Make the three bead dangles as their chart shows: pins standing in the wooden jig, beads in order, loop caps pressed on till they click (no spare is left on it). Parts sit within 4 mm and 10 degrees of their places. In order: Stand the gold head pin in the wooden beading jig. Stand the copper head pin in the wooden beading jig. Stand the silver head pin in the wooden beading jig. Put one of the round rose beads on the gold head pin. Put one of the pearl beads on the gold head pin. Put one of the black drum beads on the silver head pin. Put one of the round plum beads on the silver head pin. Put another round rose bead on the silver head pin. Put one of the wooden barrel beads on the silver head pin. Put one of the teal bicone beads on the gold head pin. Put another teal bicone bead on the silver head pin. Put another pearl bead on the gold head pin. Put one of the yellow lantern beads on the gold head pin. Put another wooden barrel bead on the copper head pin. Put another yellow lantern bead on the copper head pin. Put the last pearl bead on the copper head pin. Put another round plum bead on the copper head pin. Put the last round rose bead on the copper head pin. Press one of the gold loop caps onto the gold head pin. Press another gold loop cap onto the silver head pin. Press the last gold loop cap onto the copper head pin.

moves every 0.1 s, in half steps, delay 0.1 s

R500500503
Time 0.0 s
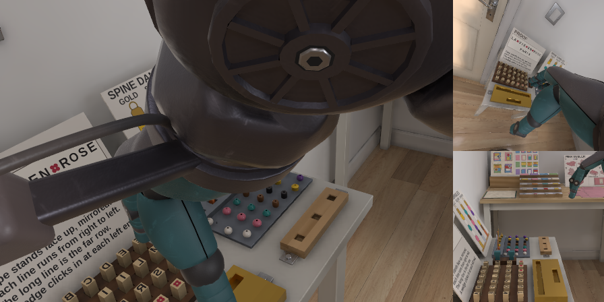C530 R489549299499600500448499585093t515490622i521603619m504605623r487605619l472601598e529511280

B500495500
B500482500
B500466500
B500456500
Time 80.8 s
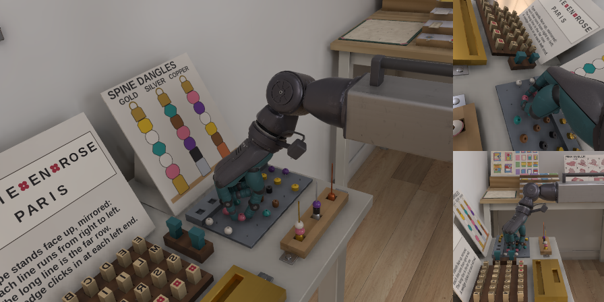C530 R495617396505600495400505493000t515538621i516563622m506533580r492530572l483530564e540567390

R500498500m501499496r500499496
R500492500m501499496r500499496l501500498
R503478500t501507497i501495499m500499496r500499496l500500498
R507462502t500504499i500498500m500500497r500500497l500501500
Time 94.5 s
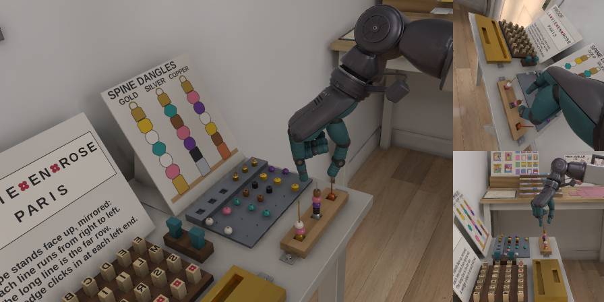C530 R527594391506600497400506493012t515525622i515571623m507534582r491531577l482532569e570547383

Rm499501503l500501502
Rm499502504
hold
Rt500496501i499505500m500501502
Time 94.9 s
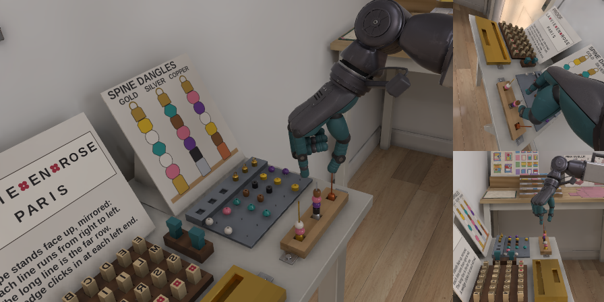C530 R527593391506600497400506493013t515525622i515570623m506536586r491531578l482532570e570547383

Rt500486502i499516499
Rt500474501i500527497
Rt500472500i501527496
Ri501519496
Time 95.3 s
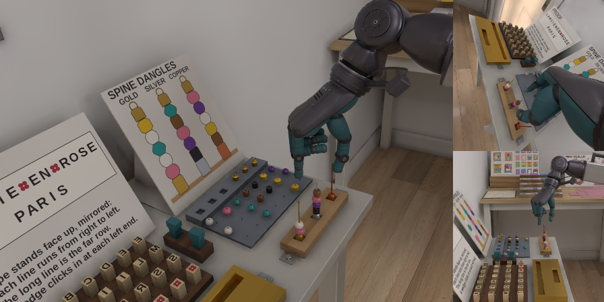C530 R527593391506600497400506493041t515507624i515590622m506536587r492531578l482532570e570547383

Rt500488498
hold
hold
Rt500501500i500498501
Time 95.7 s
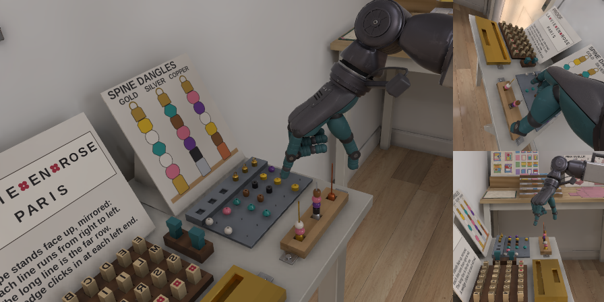C530 R527593391506600497400506493063t515492622i516603619m506536587r492531578l482532570e570547383

Rt500505500i500495501
Rt500508500i500492502
Rt500510500i500491502
Rt500509499i499492502
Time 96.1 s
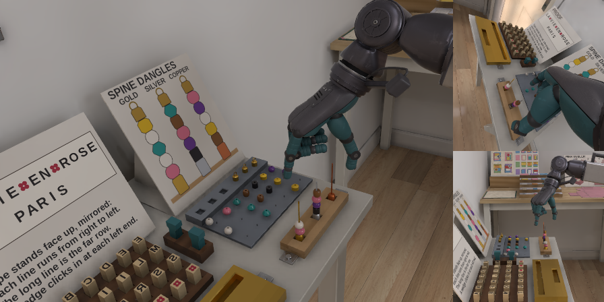C530 R527593391506600497400506493055t515497622i516597620m506536587r492531578l482532570e570547383

Rt500511492i499492496
Rt500511488i500491491
Rt500509487i501490485
Rt501509490i502490487
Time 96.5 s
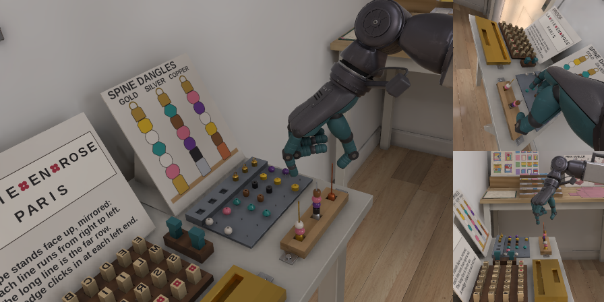C530 R527593391506600497400506493035t515511613i515585616m506536587r492531578l482532570e570547383

Rt502509493i502490492
Rt501510496i501490497
Rt501510498i501490499
Rt500505499i500495500
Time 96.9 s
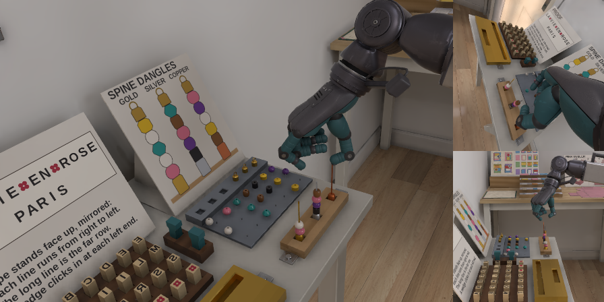C530 R527593391506600497400506493015t517524604i517571605m506536587r491531578l482532570e570547383

Ri501495500
Rt500501500
hold
Rt501501500
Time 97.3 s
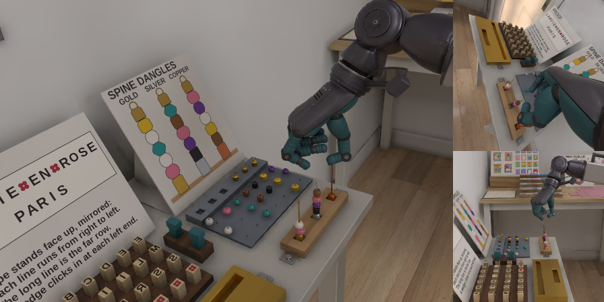C530 R527593391506600497400506493009t518527604i518566605m506536587r492531578l482532570e570547383

Rt500502499i500496499m500500499r500500499l501500500
Rt500501500i499500500m500500501r499500500l500500501
Rt500501500i500501500m500500501r499500500
Rr499500500l500500501
Rr500500499
R498500504m500500499
R474506512501500504500
R449516518499500508500
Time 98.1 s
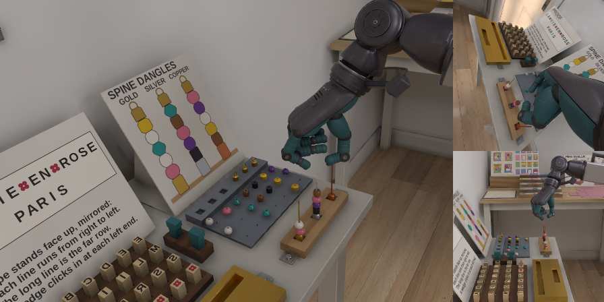C530 R527593392506600497400506493008t518529604i518567605m506536587r491531578l481532570e568547384

R434540522497500510500
R431562524498502511500
R437578522498502511500
R447582519498502511500
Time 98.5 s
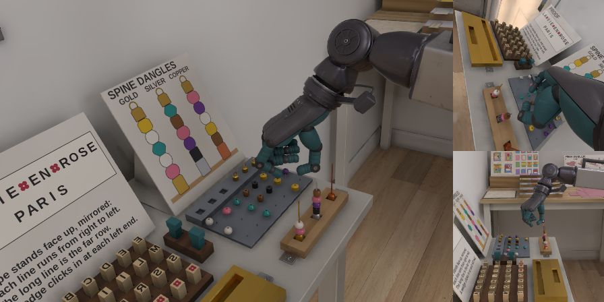C530 R514601395500600496400500493008t518529604i518567605m506536587r491531578l481532570e560554388

R465574513499500508500
R483554508499500506500
R495530504
hold
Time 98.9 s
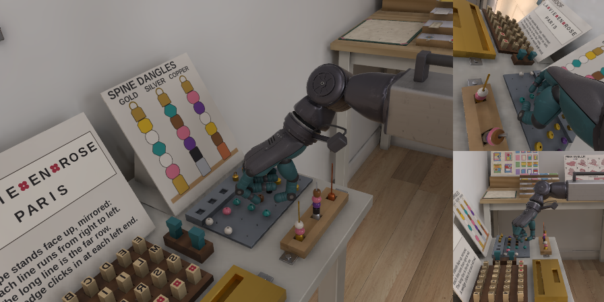C530 R506616398495600494400495493008t518529604i518567605m506536587r491531578l481532570e555569391

hold
hold
hold
R500512500
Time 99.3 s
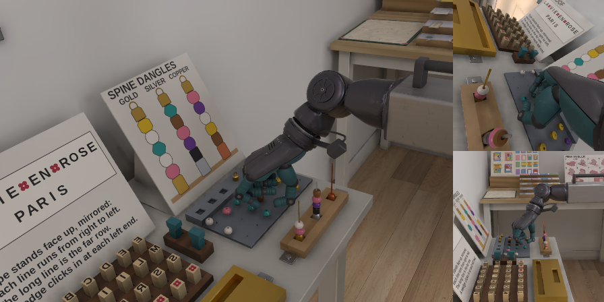C530 R506617398495600494400494494008t518529604i518567605m506536587r491531578l481532570e555569391

R500524500
R500524500
R501516502
R501508502
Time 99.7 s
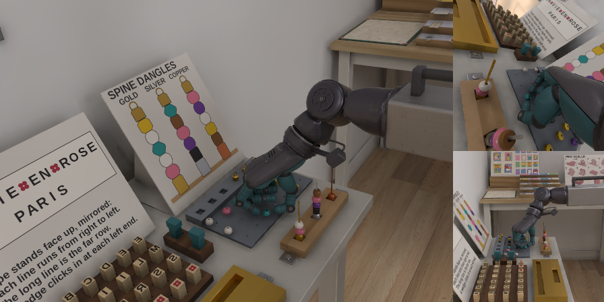C530 R505621398494600494400494494008t518529604i518567605m506536587r491531578l481532570e555572390

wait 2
Rt500503501i500497500
Rt500505500i500495499
hold
Rt500503500i501495499
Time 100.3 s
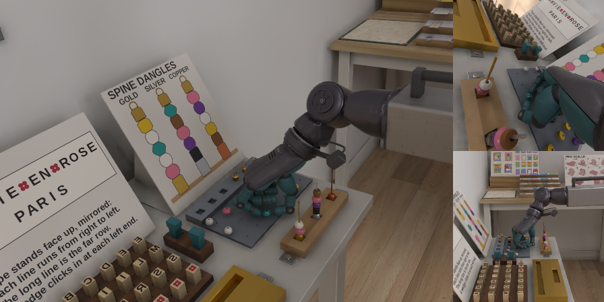C530 R506621398495600494400494494003t517532604i518563605m506536586r491531578l481532570e555573390

Ri501495499
Ri500498500
Rt500499499i500499499l501500500
Rt500502499i500497498m500498496r501499496l502499496
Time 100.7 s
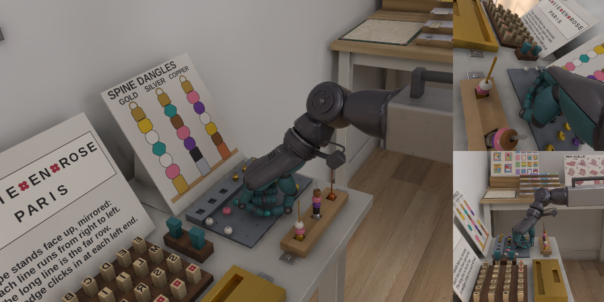C530 R505621398495600494400494494000t517534604i519561605m506536586r491531578l481532570e555573390

hold
Rt501504499i501495498m500498496r500499496l502499496
Rm500498496r500499496l502499496
Ri501495498m500498496r500499496l501499496
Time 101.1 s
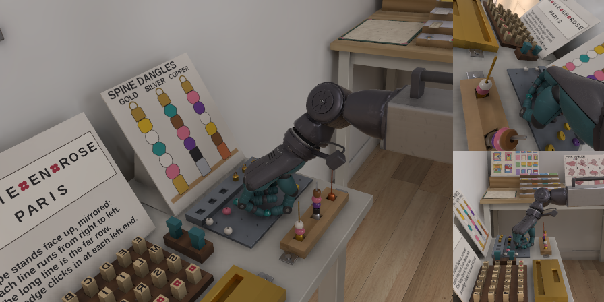C530 R505621398495600494400494494000t518535603i519560604m506534582r492530575l483531566e555573390

Rt500503499m500499496r500499496l501499496
R501496502m500499496r500499496l501500497
R501490502m500499496r500499496
R502478499m500499496r500499496l500501498
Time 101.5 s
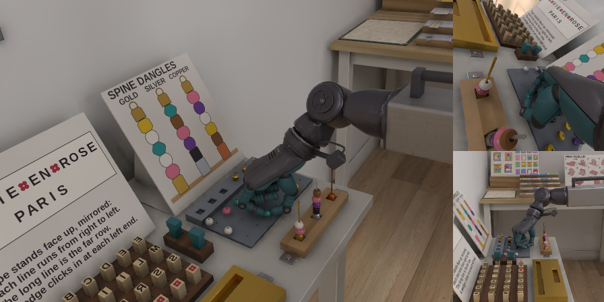C530 R505621398495600494400494494000t518536603i519559604m506533578r492529571l484530561e555573390

R503462498t500504498i500496498r500500496
R512444489m500500497l500501499
R524426475
R535420459m500501498r500500497
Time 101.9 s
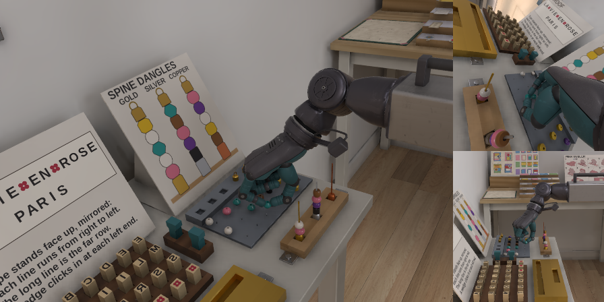C530 R506614396494600495400494494000t518536604i519558603m507532574r492529567l483531559e556567389

R540422450
R540442450
R539472456
R529494469
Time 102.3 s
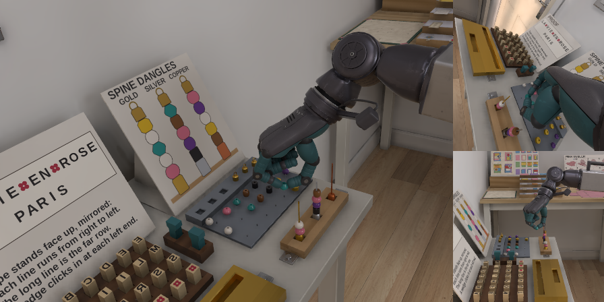C530 R514599387494600495400494494000t518536604i519558603m507533572r492529566l483531558e564554380

R514500485
hold
hold
hold
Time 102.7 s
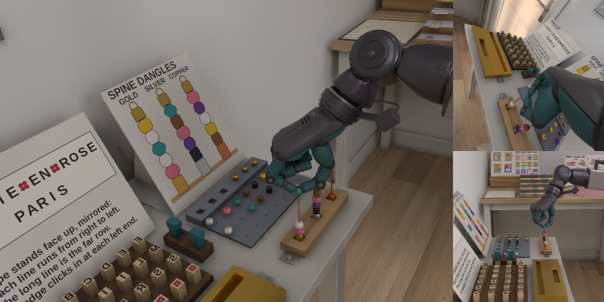C530 R518598382494600495400494494000t518536604i519558603m507533572r492529566l483531558e567553376

R503500498499500496500t501504496i501496499m500500499r500500497
R506500491500502490500
R506500488502500489500
R504502489502500489500
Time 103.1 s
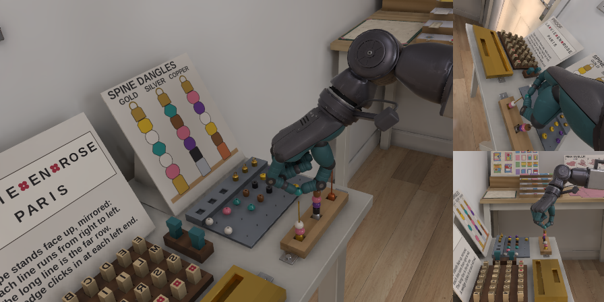C530 R518598381499600495400498494000t518537604i519558604m507533571r492529565l483531558e566552374

R499504496
R497506500
R495508504
R496510505
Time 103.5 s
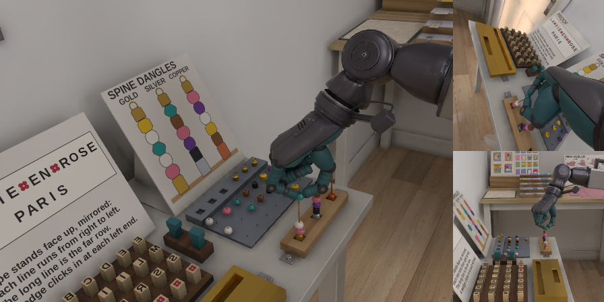C530 R518599380503600495400502494000t519537604i519558604m507533571r492529565l483531558e564553373

R498510504
R501514502
R503524500
R504534502
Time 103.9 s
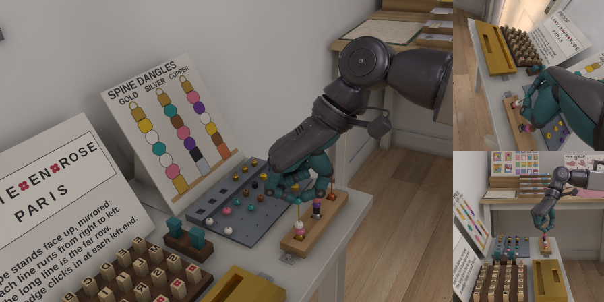C530 R518602380503600495400502494000t519537604i519558604m507533571r492529565l483531558e564555373

R502538503
R501534502
R501522502
hold
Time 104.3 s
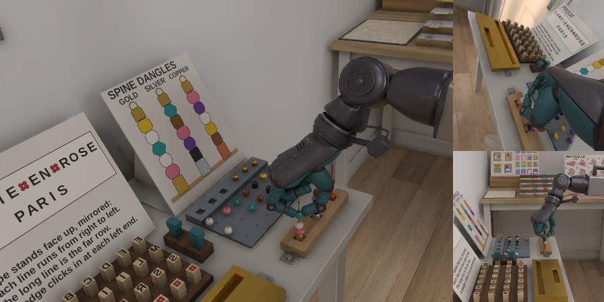C530 R518609380503600495400502494000t519537604i519558604m507533571r492529565l483531558e564561373

hold
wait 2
Rt500503498i500497499r500500499l501500500
R501502502t500501499i500499499l501500500
Rt500499500i500501500r499500500l500500501
